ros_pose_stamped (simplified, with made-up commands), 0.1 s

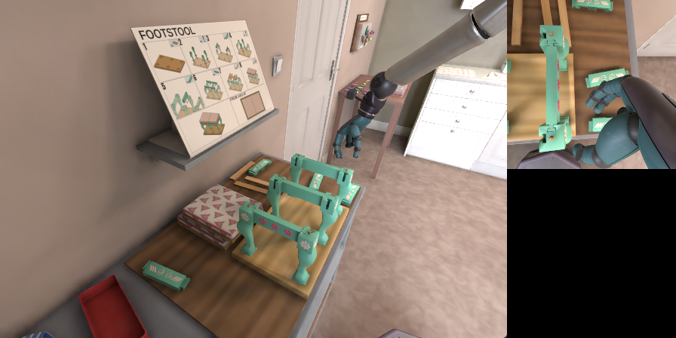R 472 -319 237, -17 52 -84, 69 -55 -48, 53, tips 15 13 125, 23 80 125, 6 81 126, -10 40 67, -21 39 60. Base. Camera 506 487 659, 30 -78 -55, -93 -36 1
pose: {position: {x: 0.4721, y: -0.3195, z: 0.2365}, orientation: {x: -0.880, y: -0.382, z: -0.026, w: 0.282}}
gripper: {position: 0.0529}
thumb: {thumb_x: 0.0152, thumb_y: 0.0127, thumb_z: 0.1245}
index: {index_x: 0.0234, index_y: 0.0805, index_z: 0.1253}
middle: {middle_x: 0.0063, middle_y: 0.0807, middle_z: 0.1255}
ring: {ring_x: -0.0100, ring_y: 0.0401, ring_z: 0.0665}
little: {little_x: -0.0208, little_y: 0.0392, little_z: 0.0597}
base: {forward: 0.0000, left: 0.0000, turn_left: 0.000}

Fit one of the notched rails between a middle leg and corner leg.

pose: {position: {x: 0.4531, y: -0.3462, z: 0.2024}, orientation: {x: -0.866, y: -0.454, z: -0.016, w: 0.208}}
gripper: {position: 0.0534}
thumb: {thumb_x: 0.0153, thumb_y: 0.0119, thumb_z: 0.1243}
index: {index_x: 0.0234, index_y: 0.0807, index_z: 0.1253}
middle: {middle_x: 0.0063, middle_y: 0.0809, middle_z: 0.1260}
ring: {ring_x: -0.0100, ring_y: 0.0401, ring_z: 0.0667}
little: {little_x: -0.0209, little_y: 0.0389, little_z: 0.0592}
